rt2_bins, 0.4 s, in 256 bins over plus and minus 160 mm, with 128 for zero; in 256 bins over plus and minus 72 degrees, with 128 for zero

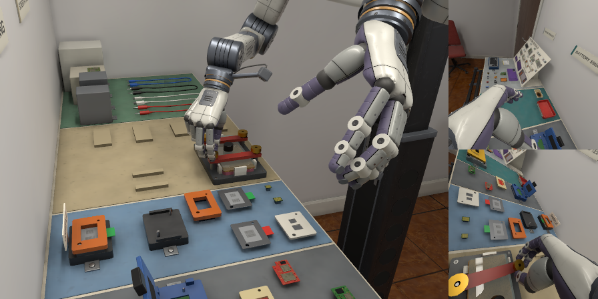R 403 -11 58, 0 1 -100, 70 71 1, 14, tips 15 31 124, 26 62 126, 6 57 124, -10 43 56, -22 42 51. L 448 427 306, 70 -12 -70, -3 -99 13, 96, tips 15 12 123, 21 -106 124, 4 -106 125, -13 -107 122, -28 -104 102. Base. Camera 675 749 480, -33 -83 -46, -93 36 3

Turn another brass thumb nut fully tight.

0 128 128 128 128 128 128 213 120 104 137 132 145 134 128 136 131 128 128 128 128 128 128 128 128 128 128 128 128 0 128 128 128 128 128 128 128 128 128 128 128 128 128 128 128 128 128 128
